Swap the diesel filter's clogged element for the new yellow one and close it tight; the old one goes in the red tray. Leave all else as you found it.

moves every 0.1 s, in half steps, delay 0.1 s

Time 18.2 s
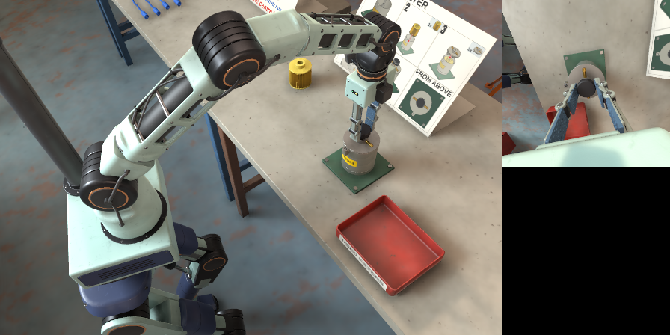C553 R549710432500600500562500578038e481609385

R500496500500390502500
R500496500500390502500
R500496500500390502500
R500496500500390502500
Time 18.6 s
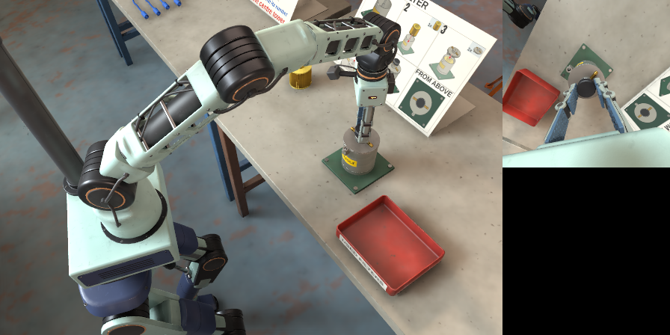C553 R549710432500600500494500600038e483611381

R500496500500390502500e515518475
R500496502502390500500
R500496502502390500500
R500496502502388500500
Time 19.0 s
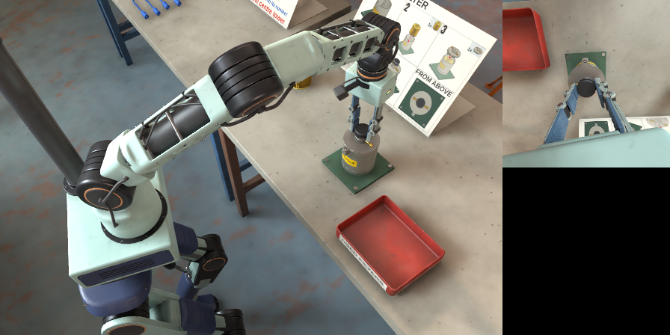C553 R549710432500600499423501563038e486614376

R500494502502388502500e515522477
R500494502502390502500
R500494502502390502500
R500494502502390502500e515526479
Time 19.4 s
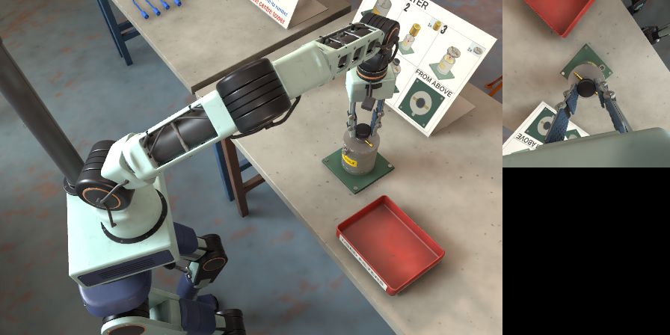C553 R549710431501600499401501485038e489618371

R500494502502388502500
R500494502502388502500
R500494502500390502500
R500494502500390502500e513526486
